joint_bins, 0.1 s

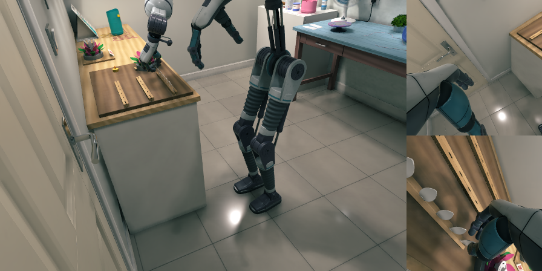R joints 89 66 -113 125 40 -85 57, 452 -382 886, -36 -52 -78, 91 -3 -40, 16, tips 21 40 153, 33 76 154, 9 76 154. L joints 94 89 -79 139 78 -80 51, 419 350 1148, -30 0 -96, -96 0 30, 119, tips 22 14 152, 30 -130 154, 6 -130 154. Torso joints 553. Base. Camera 780 1089 1398, -30 -77 -56, -91 41 -7

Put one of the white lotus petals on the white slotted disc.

126 129 127 127 126 130 128 35 128 128 128 128 128 128 128 128 128 128 128 128 128 128 128 128 255 128 128 128 128 128 128 128 128 128 128 128 128 128
